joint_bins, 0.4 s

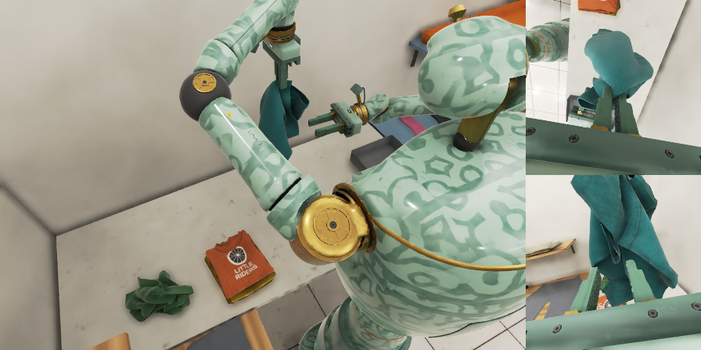R joints 61 41 -83 100 -16 31 -116, 432 12 1250, 8 100 -1, 100 -8 0, 36. L joints 115 22 -91 80 156 -127 16, 464 105 1415, 0 0 -100, 100 1 0, 6. Torso joints 550. Base. Camera -216 424 1914, 62 -22 -75, -40 -91 -6

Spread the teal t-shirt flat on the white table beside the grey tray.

127 117 128 121 127 124 129 66 128 128 128 128 128 128 128 17 128 128 128 128
